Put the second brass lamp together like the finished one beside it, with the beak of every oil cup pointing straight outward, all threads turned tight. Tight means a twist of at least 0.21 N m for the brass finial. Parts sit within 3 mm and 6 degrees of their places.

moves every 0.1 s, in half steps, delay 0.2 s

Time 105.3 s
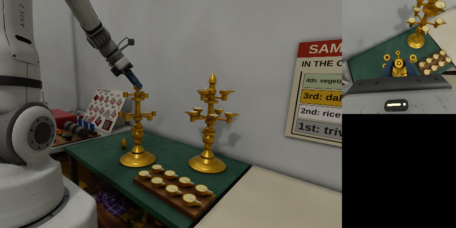C511 R469512442559576527542500409033e428428342

R500504500500500500515
hold
hold
hold
hold
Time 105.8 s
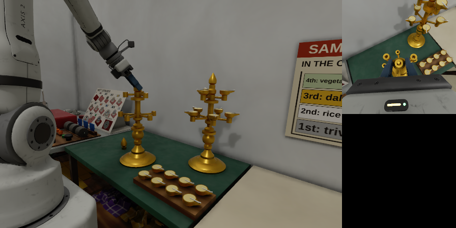C511 R469514442559576527542500409039e428428343

hold
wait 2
R494486499498496501500
R492472498499492503500
R497466502499486506500
R505470511495480508500
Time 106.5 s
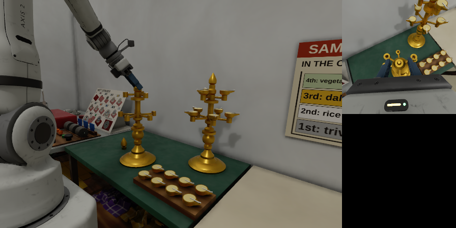C511 R469512442558577528543500410048e428428342

R510478527493472511500
R508484535491466512500
R496492538490464514500
R477500543487462513500
R458516550485458514500
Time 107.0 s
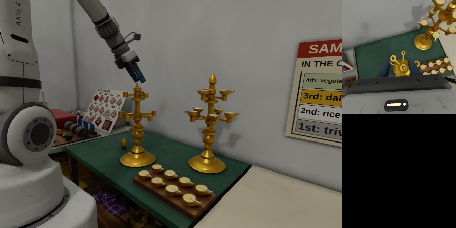C511 R470506447543583535563500422048e428428339

R441532553483454515500
R437552554481450514500
R437570551478448514500
R450586545476448510500
R460596542476448508500
